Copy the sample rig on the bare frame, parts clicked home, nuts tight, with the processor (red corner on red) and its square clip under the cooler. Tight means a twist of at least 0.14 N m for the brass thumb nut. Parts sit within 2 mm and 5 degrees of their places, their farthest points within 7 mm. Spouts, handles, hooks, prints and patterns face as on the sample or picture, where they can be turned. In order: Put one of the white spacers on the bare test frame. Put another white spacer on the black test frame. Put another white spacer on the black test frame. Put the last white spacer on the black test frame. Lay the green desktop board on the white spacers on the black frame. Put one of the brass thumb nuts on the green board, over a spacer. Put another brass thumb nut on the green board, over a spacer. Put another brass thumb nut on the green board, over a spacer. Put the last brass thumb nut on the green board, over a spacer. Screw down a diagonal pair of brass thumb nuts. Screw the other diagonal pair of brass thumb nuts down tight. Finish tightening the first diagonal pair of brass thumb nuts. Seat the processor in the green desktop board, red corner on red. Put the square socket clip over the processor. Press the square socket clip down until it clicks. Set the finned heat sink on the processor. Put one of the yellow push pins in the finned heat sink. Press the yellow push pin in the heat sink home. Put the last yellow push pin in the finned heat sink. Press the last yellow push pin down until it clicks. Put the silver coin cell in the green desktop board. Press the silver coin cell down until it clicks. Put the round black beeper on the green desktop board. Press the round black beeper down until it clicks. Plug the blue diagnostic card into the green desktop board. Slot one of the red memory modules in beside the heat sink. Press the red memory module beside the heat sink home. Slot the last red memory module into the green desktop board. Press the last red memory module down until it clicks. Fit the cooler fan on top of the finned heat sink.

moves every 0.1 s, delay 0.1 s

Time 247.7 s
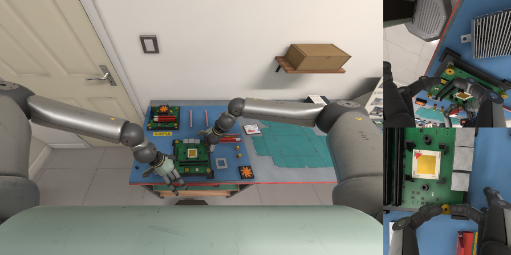C554 R520663337469595498485497599012t500483629i523578645m500512630r477577645e604569307 L478655300533594503460511591022t500521629i523398629m500481630r477397629e389553307 E500554

R501500499499502500500
hold
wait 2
Rt500513492m500480487
Rt500503499m500494498
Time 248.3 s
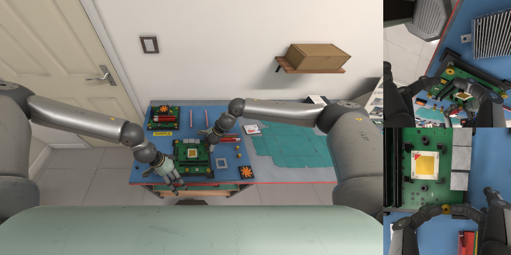C554 R520663337469595498487497599012t500483629i523578645m500512630r477577645e604569307 L478655300533594503460511591022t500521629i523398629m500481630r477397629e389553307 E500554

Rt500499500m500499500
Rm500501500
R500499499t500499500
Rt500499500m500501500
Rt500496500i500503499m500504500r500503499
hold
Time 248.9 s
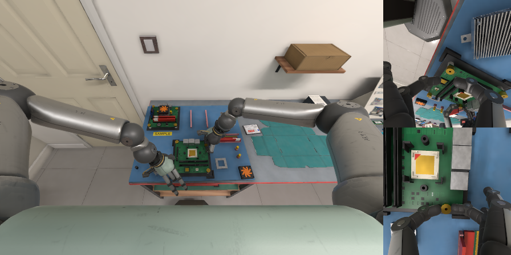C554 R520663337469595498487498599016t500481629i523578645m500514631r477577645e604569307 L478655300533594503460511591022t500521629i523398629m500481630r477397629e389553307 E500554

Rm500503499
Rt500500499i500511494r500511494
Rt500502500i500516490m500501500r500516491
Ri500516489r500516490
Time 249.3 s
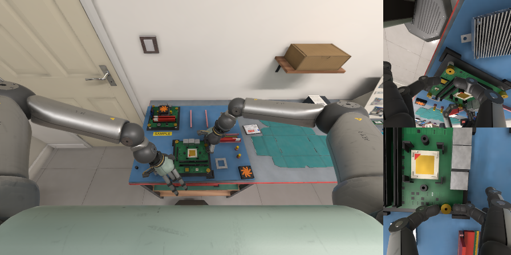C554 R520663337469595498487498599022t500478629i523583643m500517630r477582643e604569307 L478655300533594503460511591022t500521629i523398629m500481630r477397629e388553307 E500554

R500500499501496500500i500512491r500512491
R500500499501481500500i500508493r500508493
R499499499500466500500r500506495
R498499500500461500500i500503497e475487517
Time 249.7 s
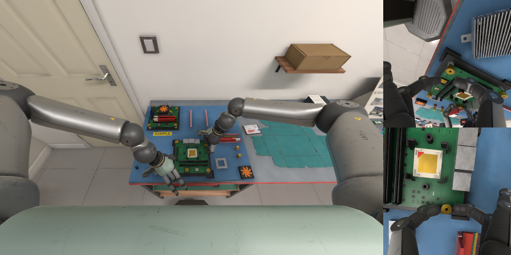C554 R520664337470595495475497597021t500480629i523599632m500518631r477598632e602569308 L478655300533594503460511591022t500521629i523398629m500481630r477397629e388553308 E500554

R498499500500465500500
R500499499500480500500
R501499499t500501500
hold
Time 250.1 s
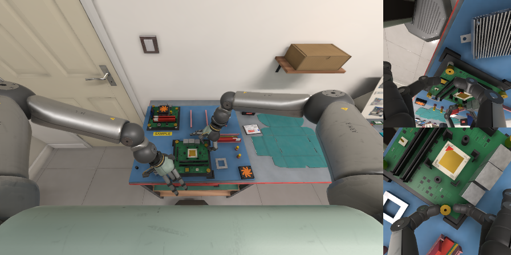C554 R520664336475595481434498575021t500479629i523602629m500518631r477602629e594564313 L479655300533594503460511591022t500521629i523398629m500481630r477397629e389553307 E500554

hold
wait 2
Rm500498500
R500499499m500495500
hold
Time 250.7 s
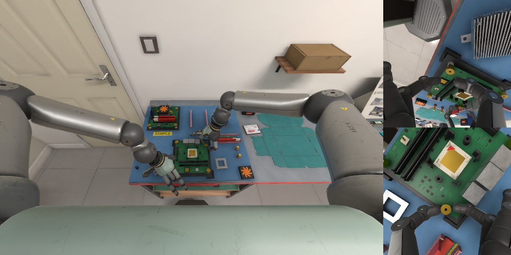C554 R520664336475595481434498575020t500480629i523602629m500518631r477602629e594564314 L478655300533594503460511591022t500521629i523398629m500481630r477397629e389553307 E500554

Rm500495500
Rm500495500
Rt500505498i500499501m500492496r500499501
Rt500513493i500496504m500482488r500495505
Rt500519488i500494505m500474479r500494505
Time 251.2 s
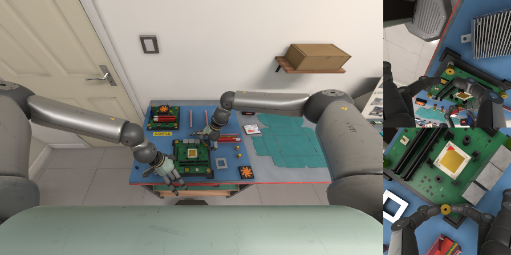C554 R520663336475595481434498575014t500480629i523602629m500512631r477602630e594564314 L478655300533594503460511591022t500521629i523398629m500481630r477397629e389553307 E500554

Rt500519488i500494505m500474479r500494505
Rt500519488i500494505m500472478r500494505
Ri500494505r500494505
Ri500493505r500493505
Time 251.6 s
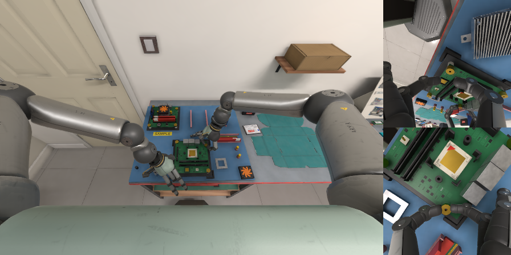C554 R520664336475595481434497575012t500483628i523596635m500512630r477595635e594564314 L478655300533594503460511591022t500521629i523398629m500481630r477397629e389553307 E500554

hold
R500498499500501500500
R500498499500503500500i500496503r500496502
R500498499500504500500t500519488i500495503r500496502
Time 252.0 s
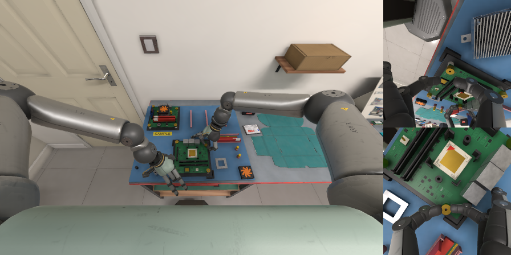C554 R520664336475595482435497576012t500483628i523589640m500512630r477589640e594565313 L478655300533594503460511591022t500521629i523398629m500481630r477397629e389553307 E500554

R500498499500505500500i500496502r500496502
R500499499500505499500i500499500r500495503
R500499500500504499500i500499500r500495502
R500499500500503500500i500497502r500496502
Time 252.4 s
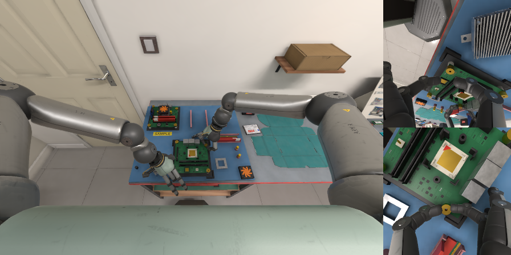C554 R520664336474595484440497580012t500483628i523585642m500512630r477584643e596565313 L478655300533594503460511591022t500521629i523398629m500481630r477397629e388553307 E500554

R500499499500503500500
Ri500496502r500497501
Ri500499500
hold
Ri500499500
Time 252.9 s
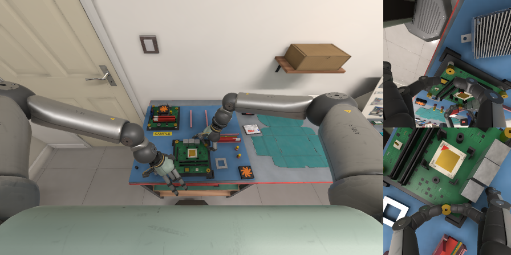C554 R520664336473595485442497582012t500483628i523581644m500512630r477578645e597566312 L478655300533594503460511591022t500521629i523398629m500481630r477397629e388553307 E500554

hold
Ri500497501
R500498500500503500500
R500498500500511500500
R500499500499519500500
R501498500499522500500
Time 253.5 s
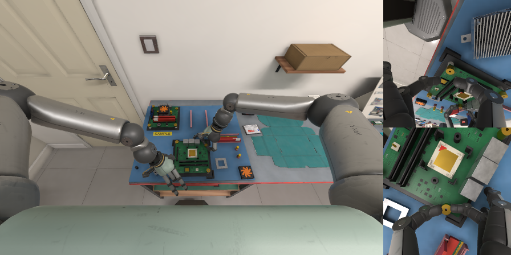C554 R520664336472595487448497585012t500483628i523578645m500512630r477578645e598566311 L478655300533594503460511591022t500521629i523398629m500481630r477397629e389553307 E500554

R501498499500521499500
R500498499500516499500e505501497
R500498500500511500500
R501498500500508500500
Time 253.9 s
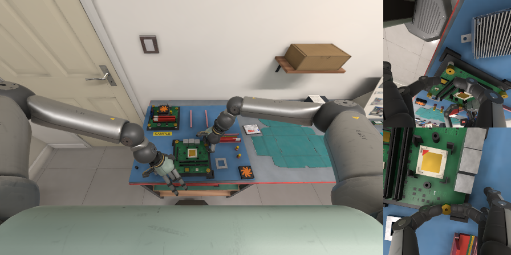C554 R520664336470595495474497597012t500483628i523578645m500512631r477578645e602569308 L478655300533594503460511591022t500521629i523398629m500481630r477397629e388552307 E500554

R501499500499506500500
R501499500499505500500
R501499500500505500500
hold
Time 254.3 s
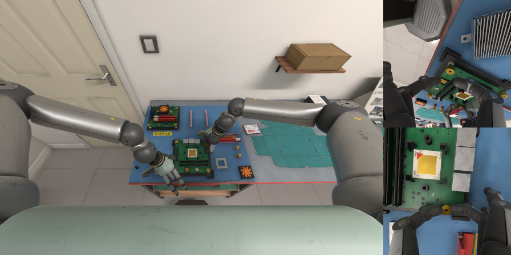C554 R519663337469595497484497599012t500483628i523578645m500512631r477578645e603569307 L478655300533594503460511591022t500521629i523398629m500481630r477397629e389552307 E500554

R502498500500502500500
hold
Rt500518489i500499500m500471476
hold
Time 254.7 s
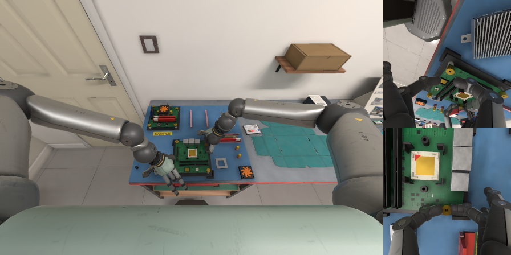C554 R519663337469595499487497599012t500483628i523577645m500512631r477578645e604569307 L478655300533594503460511591022t500521629i523398629m500481630r477397629e389552307 E500554

hold
Rt500512493m500479486
Rt500503499m500494498
Rt500499500m500499500
Rm500501500
Rt500500499
R500500499t500500499m500500499
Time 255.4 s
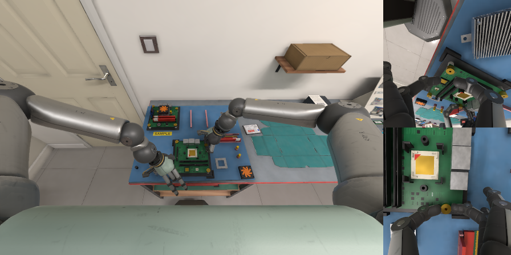C554 R520663337469595499487497599016t500480629i523577645m500514632r477578645e604569307 L478655300533594503460511591022t500521629i523398629m500481630r477397629e388552307 E500554

Rt500497499m500502499
Rm500503499
Rm500503499
Ri500502499r500502499
Rt500501500i500513493m500502500r500512494
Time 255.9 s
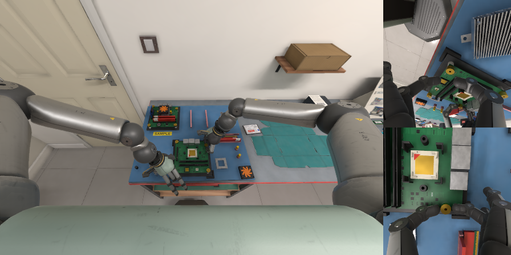C554 R520663337469595499487497599022t500478628i523577645m500517631r477578645e604569307 L478655300533594503460511591022t500521629i523398629m500481630r477397629e388552307 E500554

Rt500502501i500516492m500501500r500517491
R500499499500495500500i500519489r500516490
R500499499500480500500i500513491r500512491
R499499499500467500500t500501500i500509493r500508493
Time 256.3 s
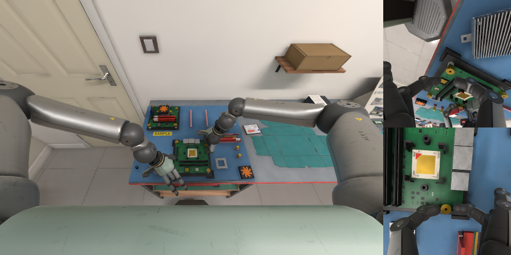C554 R520663337469595497481497598021t500479629i523595635m500518631r477594636e604569307 L478655300533594503460511591022t500521629i523398629m500481630r477397629e388552308 E500554

R499500499501461500500r500507494e475488517
R499499499501465500500i500503497
R500499499500480500500i500501499r500503498
R500499499
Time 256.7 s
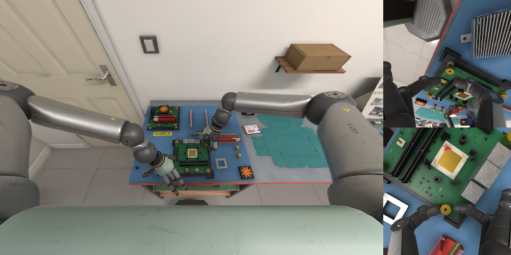C554 R520664336474595482435497576021t500479629i523601630m500518631r477601630e596565313 L479655300533594503460511591022t500521629i523398629m500481630r477397629e389553307 E500554

Rt500501500
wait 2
Rm500499500
Rm500496500
Rm500495500
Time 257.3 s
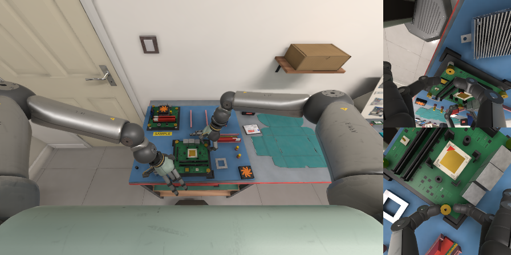C554 R520664336475595481434497575020t500480629i523602629m500518631r477603629e594565314 L478655300533594503460511591022t500521629i523398629m500481630r477397629e389553307 E500554

Rm500495500
Rm500495500
Rm500499499
Rt500509495i500497503m500488492r500498502
Rt500516491i500494505m500478484r500495504
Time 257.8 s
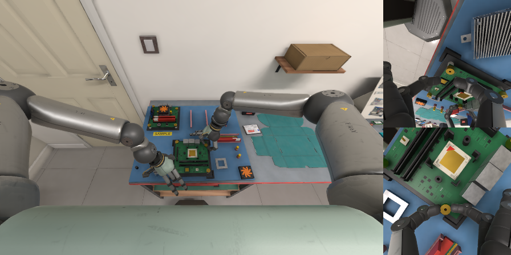C554 R519664336475595481434497575016t500480629i523602629m500513631r477603629e594565313 L478655300533594503460511591022t500521629i523398629m500481630r477397629e389553307 E500554

Rt500520487i500494505m500473479r500492506
Rt500518488i500494505m500474480r500493506
Rt500519488i500494505m500473480r500494505
Ri500493505r500493505
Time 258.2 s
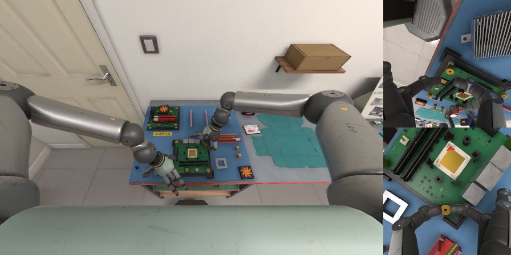C554 R519664336475595482434497575012t500482628i523596635m500512629r477596635e594565313 L478655300533594503460511591022t500521629i523398629m500481630r477397629e389553307 E500554

hold
hold
R501499499500501499500i500496503r500495503
R501499499500503499500i500495503r500495503
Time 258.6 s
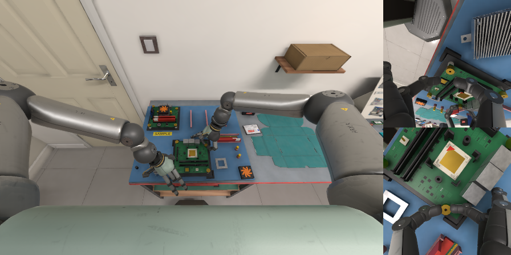C554 R519664336475595482435497576012t500482628i523590639m500512630r477589640e594565313 L478655300533594503460511591022t500521629i523398629m500481630r477397629e389553307 E500554

R501499499500505500500
R501499500500505500500i500499500m500472479r500496502
R501499500500504500500i500499500
R501499500499503500500i500498501r500498501
